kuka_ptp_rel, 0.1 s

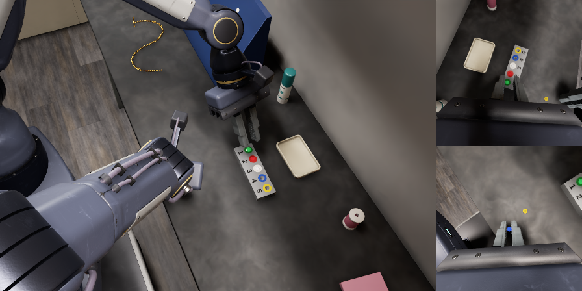R joints -21 21 1 127 -5 23 145, 365 -36 18, 17 37 -91, 87 -49 -4, 9. L joints -20 41 -3 86 18 45 108, 525 -37 59, 8 -54 -84, -98 -20 4, 17. Torso joints 385. Camera 276 -380 721, 24 46 -86, 91 -41 4

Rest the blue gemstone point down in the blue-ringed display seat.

R: PTP_REL {A1 4.56, A2 -0.34, A3 2.72, A4 -1.66, A5 4.68, A6 3.14, A7 -3.36}
R: GRIP(8.7)
L: PTP_REL {A1 2.73, A2 -1.45, A3 2.04, A4 1.76, A5 2.97, A6 -0.97, A7 -2.33}
